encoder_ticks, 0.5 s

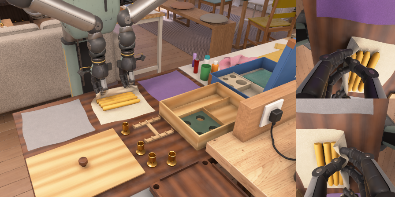R joints 115 25 -125 126 -58 5 9, 403 -114 855, 0 1 -100, -100 5 0, 0, tips 0 -8 144, 23 -3 143, 0 8 148, -23 -7 143. L joints 107 13 -114 116 -65 6 9, 411 23 857, 0 -1 -100, 100 -5 0, 0, tips 0 8 145, 23 7 143, 0 -8 149, -23 8 143. Torso joints 676. Base. Camera 1394 -515 1505, -70 46 -55, 55 83 0
3356,2329,626,3484,1393,2104,2145,0,0,-8,144,23,-3,143,0,8,148,-23,-7,143,3269,2195,754,3370,1312,2121,2145,0,0,8,145,23,7,143,0,-8,149,-23,8,143,676,0,0,2048

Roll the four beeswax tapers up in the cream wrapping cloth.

3359,2324,611,3444,1404,2122,2112,0,0,5,137,23,-2,143,0,-5,143,-23,-8,142,3267,2192,747,3326,1313,2135,2107,0,0,-8,136,23,7,143,0,7,142,-23,8,143,676,0,0,2048
